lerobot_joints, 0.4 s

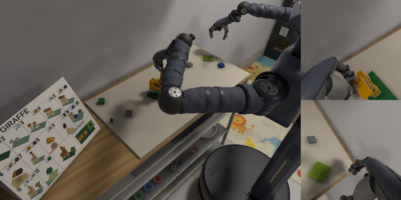R joints 91 70 -89 100 87 -55 5, 569 -339 133, 1 0 -100, 91 42 0, 60, tips 15 9 124, 23 84 125, 6 84 125, -10 40 66, -22 39 59. L joints 100 57 -88 117 66 -82 67, 536 224 193, 0 1 -100, -100 -9 0, 7, tips 15 -35 124, 23 -56 126, 6 -58 125, -10 -43 56, -22 -42 51. Torso joints 572. Camera -72 937 889, 50 -51 -70, -71 -70 0
{"right_j1.pos": 91.3, "right_j2.pos": 70.4, "right_j3.pos": -88.9, "right_j4.pos": 99.5, "right_j5.pos": 87.5, "right_j6.pos": -55.1, "right_j7.pos": 5.1, "right_grip.pos": 63, "right_thumb_x.pos": 15.1, "right_thumb_y.pos": 9.2, "right_thumb_z.pos": 124.5, "right_index_x.pos": 23.3, "right_index_y.pos": 84.5, "right_index_z.pos": 125.2, "right_middle_x.pos": 6.4, "right_middle_y.pos": 84.4, "right_middle_z.pos": 125.2, "right_ring_x.pos": -10.0, "right_ring_y.pos": 40.5, "right_ring_z.pos": 66.1, "right_little_x.pos": -21.7, "right_little_y.pos": 39.4, "right_little_z.pos": 59.1, "left_j1.pos": 100.2, "left_j2.pos": 56.6, "left_j3.pos": -88.1, "left_j4.pos": 117.2, "left_j5.pos": 65.7, "left_j6.pos": -81.7, "left_j7.pos": 66.7, "left_grip.pos": 7, "left_thumb_x.pos": 14.8, "left_thumb_y.pos": -34.6, "left_thumb_z.pos": 123.8, "left_index_x.pos": 23.3, "left_index_y.pos": -55.6, "left_index_z.pos": 125.5, "left_middle_x.pos": 6.2, "left_middle_y.pos": -57.6, "left_middle_z.pos": 124.6, "left_ring_x.pos": -10.0, "left_ring_y.pos": -43.1, "left_ring_z.pos": 55.6, "left_little_x.pos": -22.0, "left_little_y.pos": -42.1, "left_little_z.pos": 50.9, "t1.pos": 571.7}

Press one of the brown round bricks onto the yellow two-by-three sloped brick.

{"right_j1.pos": 91.3, "right_j2.pos": 70.4, "right_j3.pos": -88.9, "right_j4.pos": 99.5, "right_j5.pos": 87.4, "right_j6.pos": -55.1, "right_j7.pos": 5.2, "right_grip.pos": 63, "right_thumb_x.pos": 15.2, "right_thumb_y.pos": 8.9, "right_thumb_z.pos": 124.0, "right_index_x.pos": 23.3, "right_index_y.pos": 84.6, "right_index_z.pos": 125.1, "right_middle_x.pos": 6.3, "right_middle_y.pos": 84.0, "right_middle_z.pos": 125.5, "right_ring_x.pos": -10.0, "right_ring_y.pos": 40.6, "right_ring_z.pos": 65.4, "right_little_x.pos": -21.5, "right_little_y.pos": 39.4, "right_little_z.pos": 59.1, "left_j1.pos": 99.4, "left_j2.pos": 56.9, "left_j3.pos": -88.2, "left_j4.pos": 117.0, "left_j5.pos": 65.4, "left_j6.pos": -80.9, "left_j7.pos": 66.6, "left_grip.pos": 0, "left_thumb_x.pos": 16.3, "left_thumb_y.pos": -48.9, "left_thumb_z.pos": 119.3, "left_index_x.pos": 21.6, "left_index_y.pos": -47.1, "left_index_z.pos": 122.4, "left_middle_x.pos": 5.6, "left_middle_y.pos": -51.1, "left_middle_z.pos": 121.6, "left_ring_x.pos": -10.3, "left_ring_y.pos": -42.5, "left_ring_z.pos": 55.7, "left_little_x.pos": -21.6, "left_little_y.pos": -42.1, "left_little_z.pos": 50.8, "t1.pos": 571.5}
